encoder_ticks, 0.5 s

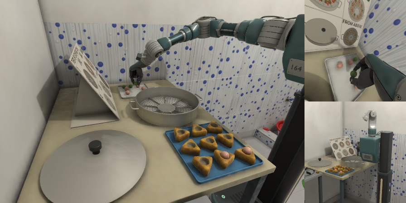R joints 102 77 -120 87 -125 60 -99, 534 -543 865, 0 0 -100, 58 -82 0, 8, tips 15 30 124, 15 64 125, 7 43 69, -10 41 61, -22 40 55. Torso joints 651. Base. Camera 787 320 1194, -34 -83 -45, -93 37 3
3205,2921,687,3042,622,2730,919,8,15,30,124,15,64,125,7,43,69,-10,41,61,-22,40,55,651,0,0,2048

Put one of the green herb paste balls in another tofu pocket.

3238,2880,714,3232,598,2909,1074,0,16,34,123,16,61,124,6,43,69,-10,41,61,-21,39,56,653,0,0,2048
